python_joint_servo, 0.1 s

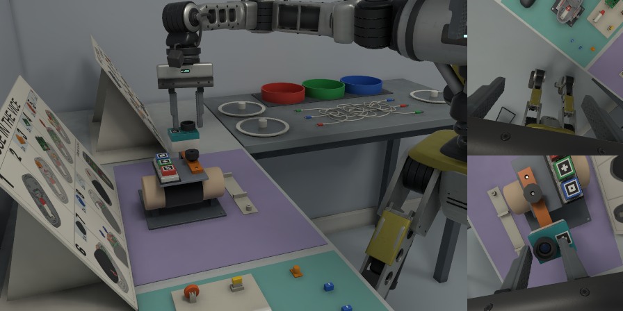R joints 81 86 -78 101 -84 86 138, 394 -430 154, 10 14 -99, 84 -55 0, 39. L joints 142 32 -109 94 -47 98 -122, 382 130 391, 0 0 -100, 0 -100 0, 110. Torso joints 343. Base. Camera 888 267 454, -61 -68 -41, -74 67 -1
right.servo_j([1.416, 1.495, -1.358, 1.766, -1.457, 1.500, 2.416])
right.gripper.move(0.039)
left.servo_j([2.470, 0.554, -1.907, 1.642, -0.818, 1.707, -2.131])
left.gripper.move(0.110)
torso.move(0.343)
base.move(0.000, 0.000, 0.000)

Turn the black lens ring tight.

right.servo_j([1.407, 1.434, -1.334, 1.706, -1.457, 1.596, 1.958])
